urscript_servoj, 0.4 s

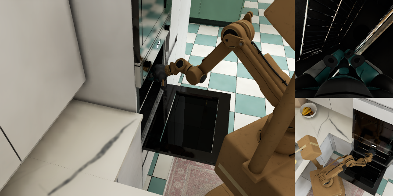R joints -11 59 151 44 45 -53, 730 241 -4, 61 61 -51, 36 36 86, 2, tips 0 -11 120, 10 6 120, -10 6 120. Torso joints 92. Camera -274 791 874, 65 -35 -68, -47 -88 0
servoj([-0.1876, 1.0321, 2.6314, 0.7657, 0.7778, -0.9307])
rq_move(251)
set_thumb([0.000, -0.011, 0.120])
set_index([0.010, 0.006, 0.120])
set_middle([-0.010, 0.006, 0.120])
set_torso([0.092])

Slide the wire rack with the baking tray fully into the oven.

servoj([-0.1923, 1.0383, 2.6188, 0.7645, 0.7745, -0.9276])
rq_move(255)
set_thumb([0.000, -0.008, 0.118])
set_index([0.004, 0.002, 0.116])
set_middle([-0.004, 0.002, 0.116])
